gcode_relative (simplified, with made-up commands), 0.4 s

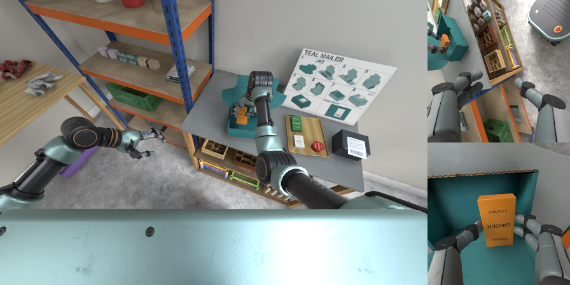R 627 -145 95, 16 10 -98, 13 98 12, 47, tips 0 -33 145, 12 31 147, -12 32 147. L 400 229 172, 28 -50 -82, -56 61 -56, 55, tips 0 37 146, 12 -35 146, -12 -35 146. Base. Head 0 60. Camera 120 3 687, 50 0 -87, 0 -100 0

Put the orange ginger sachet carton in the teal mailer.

T1 G91 G1 X0.2 Y2.3 Z-57.3 A0.0 B0.0 C0.0 S32.1
T2 G91 G1 X-0.1 Y-0.3 Z0.1 A0.0 B0.0 C0.0 S55.3
